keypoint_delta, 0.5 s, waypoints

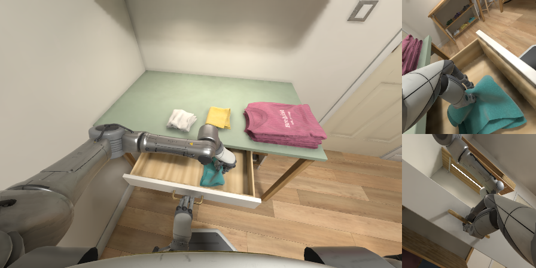R -63 648 187, 15 50 85, 9 -87 49, 0, tips 18 46 133, 24 54 135, 6 50 132, -11 54 131. L 102 627 314, -14 99 2, -98 -14 16, 6, tips 16 -33 135, 26 -55 136, 1 -56 137, -12 -51 131. Base. Head 0 49. Camera 1329, 0 75 66, 100 0 0

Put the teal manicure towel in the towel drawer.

R500498499500501500500501500t502531484i496481490m499496497r500498499 L518505495509502500497500502t505459482i493523489m504513493r500500500 B500500500 E499500
